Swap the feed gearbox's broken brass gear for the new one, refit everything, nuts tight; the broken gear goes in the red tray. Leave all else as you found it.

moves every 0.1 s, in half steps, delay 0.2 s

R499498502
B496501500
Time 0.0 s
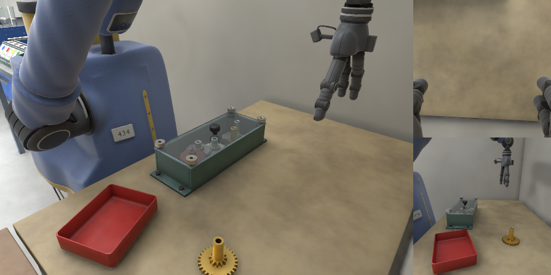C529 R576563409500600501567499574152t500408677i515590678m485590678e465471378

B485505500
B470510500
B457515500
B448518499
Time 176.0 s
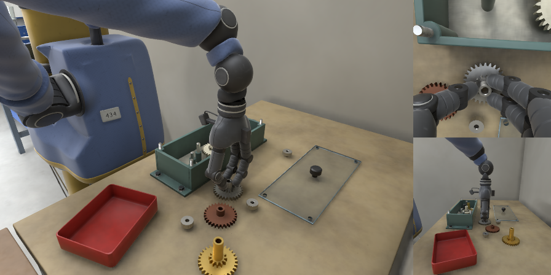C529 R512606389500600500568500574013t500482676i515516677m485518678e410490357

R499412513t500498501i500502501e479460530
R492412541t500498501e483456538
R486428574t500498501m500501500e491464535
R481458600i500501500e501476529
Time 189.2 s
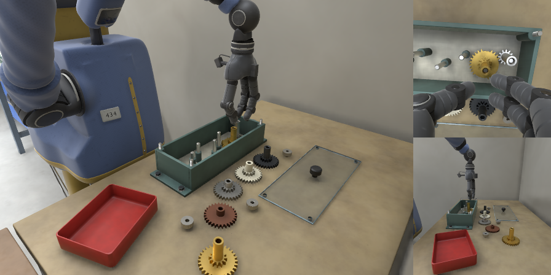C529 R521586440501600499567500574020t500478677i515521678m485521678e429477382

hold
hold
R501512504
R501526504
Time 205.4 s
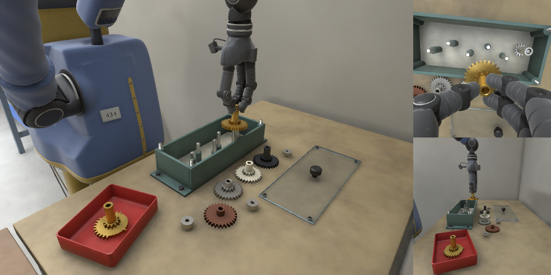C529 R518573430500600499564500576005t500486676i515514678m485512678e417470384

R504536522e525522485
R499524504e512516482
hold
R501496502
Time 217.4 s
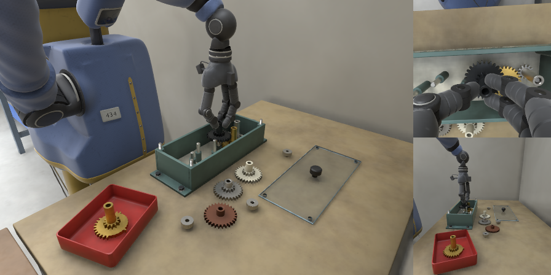C529 R508590437500600500575500566005t500486676i515513678m485514677e420479373

R501508502e504504499
R499510502e504504499
R499508502e505506497
R501508502e507506494
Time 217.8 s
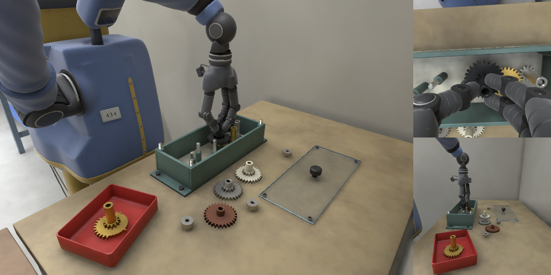C529 R508592437500600500575500566005t500486676i515513677m485514677e420480373

R501508502m500488495e507508494
R499508504e505508497
R499510504e505508497
R501508502e505506497
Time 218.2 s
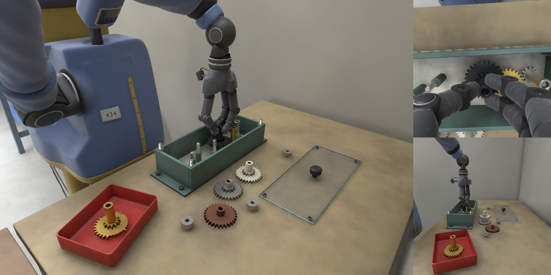C529 R508595437500600500575500566005t500486676i515513677m485514677e421481372

R501508502e507506494
R501508502e507508494
R501506502e505506497
hold
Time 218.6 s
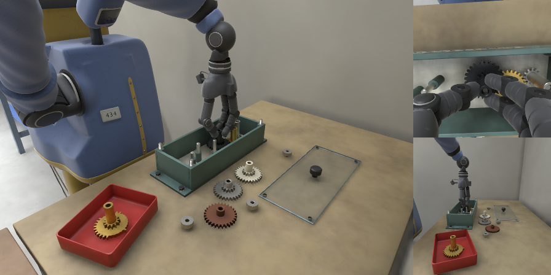C529 R508598437500600500575500566005t500486676i515513677m485514677e423482372

hold
R499504502t500507497i500495498m500494498
Rt500501500i500500501m500500501
R499502502t500499500i500501500m500502500
Rt500497500i500503500m500503500
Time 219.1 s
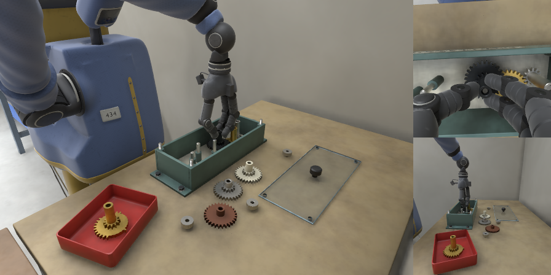C529 R508598437501600500575499566005t500486676i515513677m485514677e423482371

R501502502t500496500i500504500m500504500
R501496502i500504500m500504500
R499482502i500503500
R500466500m500504500
R511444485500498500500t500499500i500501500m500501500
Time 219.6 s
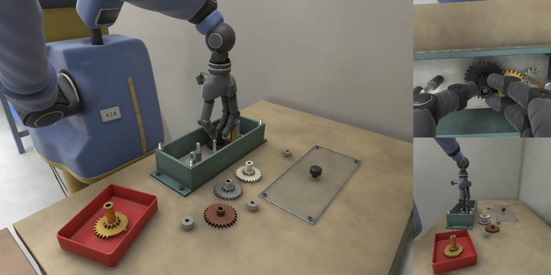C529 R508598437501600500575499566013t500481676i515517678m485516677e423482371

R524434465501496502500t500498500i500501500e473476515
R540448438501494502500i500501500m500501500e483482513
R551472417498492501500t500498500i500501500m500501501e497494505
R558490406498492501500e508506498
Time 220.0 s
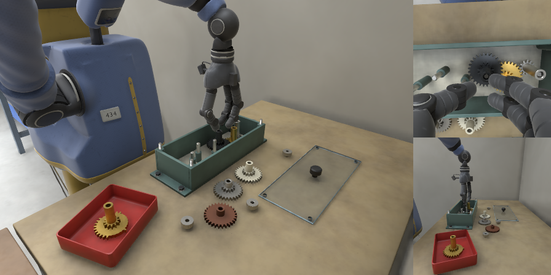C529 R510588433500600501574499567017t500480676i515519678m485519677e418478373

R558504406498492501500e515512496
R549528419498492499500i500501500e524520488
R537552437498494499500e528528480
R522560465498494499500
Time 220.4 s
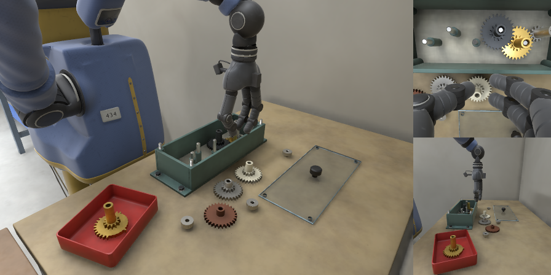C529 R521585414499600501570500571020t500478676i515520678m485521678e419479374

R508552492
R499530504
hold
R499500502
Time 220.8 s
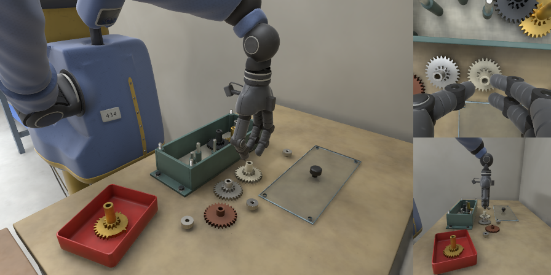C529 R527596405500600501567500574020t500478676i515520678m485520678e424484370

hold
R501498502
hold
R501504502
R501516502
